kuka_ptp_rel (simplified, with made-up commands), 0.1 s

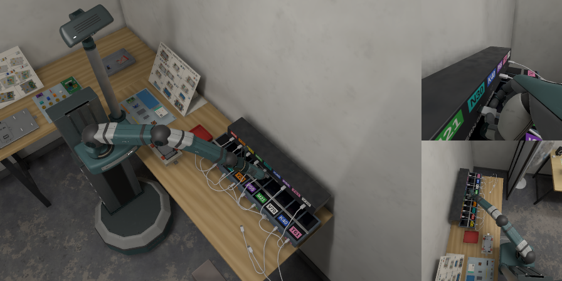R joints -43 75 48 5 54, 651 594 120, -2 64 -76, 100 4 0, 4, tips 17 33 106, 19 59 109, 6 46 62. Torso joints 711. Base. Camera 1188 -159 1703, -45 35 -82, 64 77 -3

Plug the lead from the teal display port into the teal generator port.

PTP_REL {A1 0.10, A2 -0.48, A3 0.93, A4 -0.47, A5 -0.06}
GRIP(0.0)
